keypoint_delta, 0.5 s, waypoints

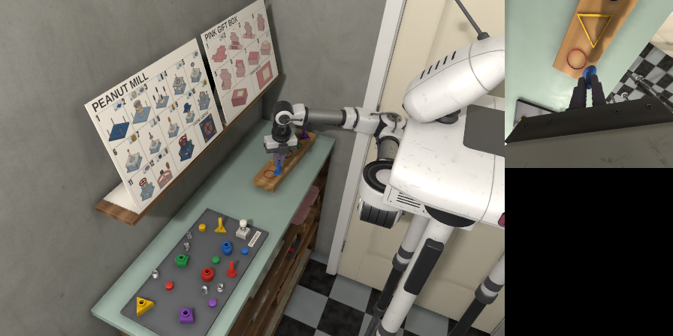R 107 895 1108, -1 100 5, 97 0 23, 11. Base. Camera 1015, 1 64 77, 100 -1 0

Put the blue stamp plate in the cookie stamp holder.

R550506613511500501490500498 B500500500
